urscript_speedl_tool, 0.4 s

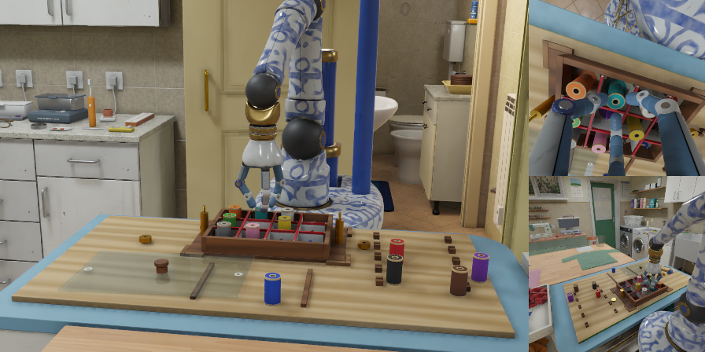R -1 421 1377, 0 100 1, 93 0 -36, 30, tips 0 -23 146, 20 11 146, -20 10 146. Base. Camera 501, 0 25 97, 100 -1 0

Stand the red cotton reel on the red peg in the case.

speedl(in_tool([-0.036, 0.156, -0.095, 0.00, 0.00, 0.00]), a=5)
rq_move(182)
set_thumb([0.000, -0.009, 0.003])
set_index([0.007, 0.005, 0.003])
set_middle([-0.010, 0.008, 0.003])
set_base([0.000, 0.000, 0.000])
